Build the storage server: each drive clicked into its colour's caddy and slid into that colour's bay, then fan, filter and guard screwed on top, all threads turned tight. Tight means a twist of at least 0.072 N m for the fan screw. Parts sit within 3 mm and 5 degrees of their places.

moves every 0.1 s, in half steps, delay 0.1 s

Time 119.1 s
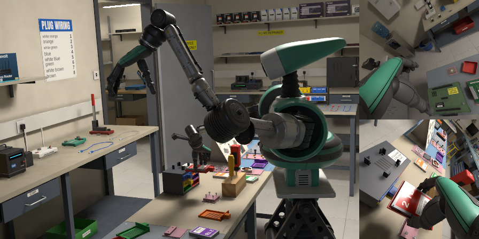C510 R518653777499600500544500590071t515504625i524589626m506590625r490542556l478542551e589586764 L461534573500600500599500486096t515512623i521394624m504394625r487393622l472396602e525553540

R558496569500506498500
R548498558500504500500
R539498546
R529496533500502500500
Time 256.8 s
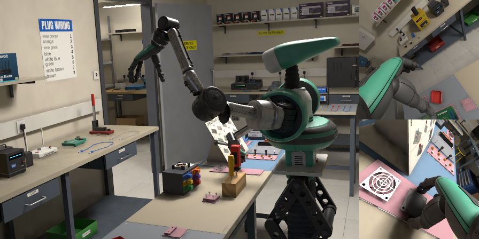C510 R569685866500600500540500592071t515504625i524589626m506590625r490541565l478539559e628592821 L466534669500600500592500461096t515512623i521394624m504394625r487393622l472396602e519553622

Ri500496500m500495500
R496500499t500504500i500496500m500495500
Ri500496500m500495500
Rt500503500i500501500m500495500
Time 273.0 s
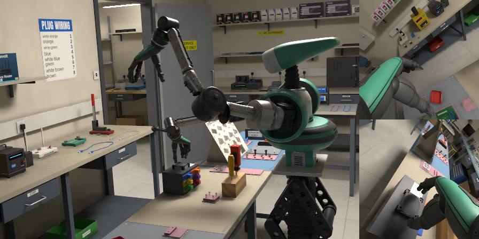C510 R490648799501600501547499588073t515503624i524590625m506591625r490540566l479539559e563588780 L465534669500600500592500461096t515512623i521394624m504394625r487393622l472396602e519553622

R501466502498462500500
R502458500500454502500
R502452500500446502500
R502450500500440500500e543474563
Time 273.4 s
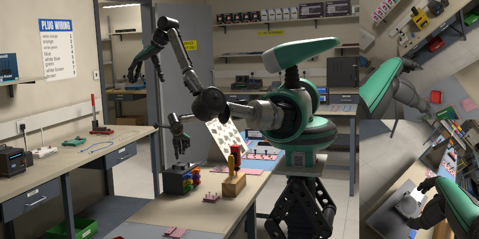C510 R490640799500600500519500598073t515503624i524590625m506591625r490540566l479539559e570586793 L465534669500600500592500461096t515512623i521394624m504394625r487393622l472396602e519553622

R500448500498438500500e542470557
R501456502498438500500e547476554
R501486504498438501500e548492548
R503520507498438500500e550506542
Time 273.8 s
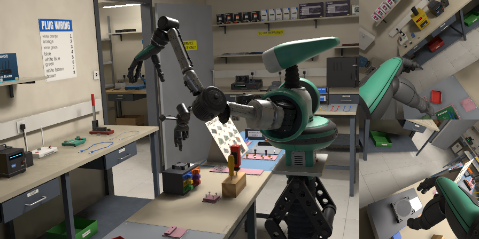C510 R490631799500600500474500596073t515503624i524590625m506591625r490540566l479539559e580581804 L465534669500600500592500461096t515512623i521394624m504394625r487393622l472396602e519553622

R501540506498438500500e549512536
R501550502498440501500
R500546500500446502500
R500544500500452500500
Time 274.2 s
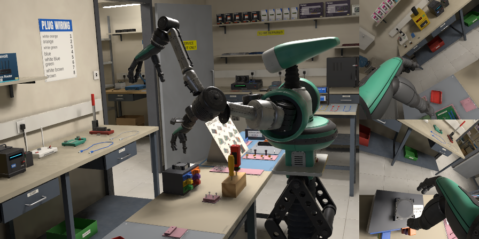C510 R491639800500600499435501576073t515503624i524590625m506591625r490540566l479539559e589584811 L465534670500600500592500461096t515512623i521394624m504394625r487393622l472396602e519553622

R500536500500458500500
R502532500498464501500
R500522502498472501500
R500516502500480500500
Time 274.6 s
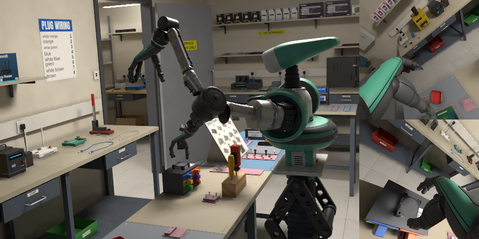C510 R491646800500600499415501553073t515503624i524590625m506591625r490540566l479539559e594587813 L465534669500600500592500461096t515512623i521394624m504394625r487393622l472396602e519553622

R500508500500490500500
hold
hold
hold
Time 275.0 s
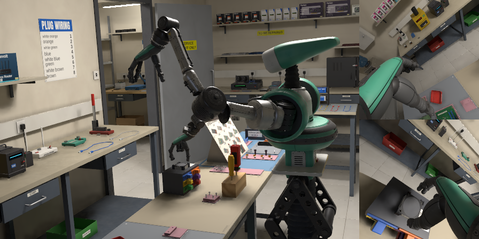C510 R491648800500600498412501548073t515503624i524590625m506591625r490540566l479539559e594587813 L465534669500600500592500461096t515512623i521394624m504394625r487393622l472396602e519553622

R504514501
R506526499502500500500
R506532499
R502528499e497504497
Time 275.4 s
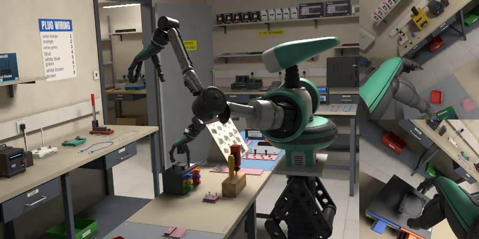C510 R492652800500600499412501548073t515503624i524590625m506591625r490540566l479539559e595589813 L466534669500600500592500461096t515512623i521394624m504394625r487393622l472396602e519553622

R502520500
R500514500
hold
hold
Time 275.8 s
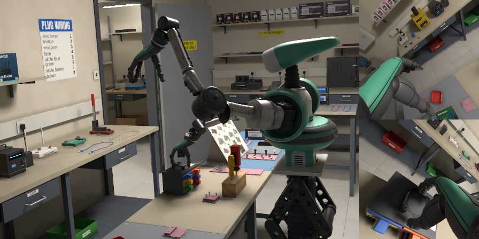C510 R492656800500600499412501548073t515503624i524590625m506591625r490540566l479539559e594589812 L465534669500600500592500461096t515512623i521394624m504394625r487393622l472396602e519553622

hold
Rt500506500i500495500m500495500
R500500500502502499500
Rt500506500i500495500m500495500
R500498500500500500500t500505500i500495500m500495500
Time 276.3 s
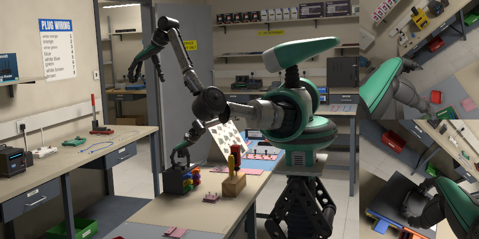C510 R492656800501600500413501548062t515509624i524586625m506586625r490540566l479539559e594589812 L465534669500600500592500461096t515512623i521394624m504394625r487393622l472396602e519553622

Rt500505500i500495500m500495500
Rt500504500i500499500m499500500
Rt500501500i500499500m500499500
Rt500505500i500497500m500497500r500500499l500500499
Rt500508500i500495500m500495499r500500497l500500497
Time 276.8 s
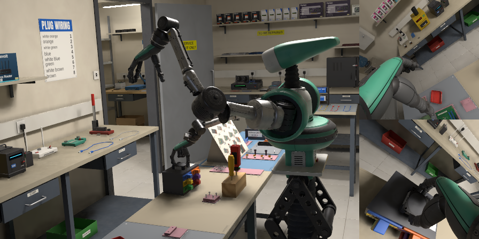C510 R492656800501600500412501548058t515512624i524584625m506584625r490540566l479539559e594589812 L465534669500600500592500461096t515512623i521394624m504394625r487393622l472396602e519553622

Rl501500497
Rt500508499i499494500m500494499r500500497
Rr500500497l501501498
Rt500506500i500496500m500496500r500500498l500500498
Rt500502500i500499500m500499500r500500501l500499500
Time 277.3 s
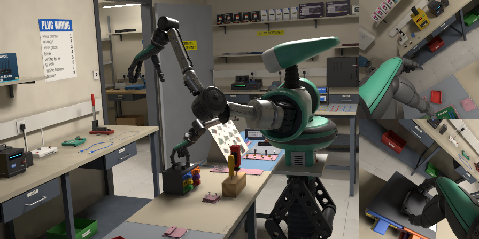C510 R491656800501600500412501548056t515512624i523583625m506583625r491540562l479540555e594589812 L465534669500600500592500461096t515512623i521394624m504394625r487393622l472396602e519553622

Rt500499500i500501500m500501500l500499501
Rt500499500i500502500m500502500
Rt500498500i500502500m500502500
Rt500497500i500502500m500502500
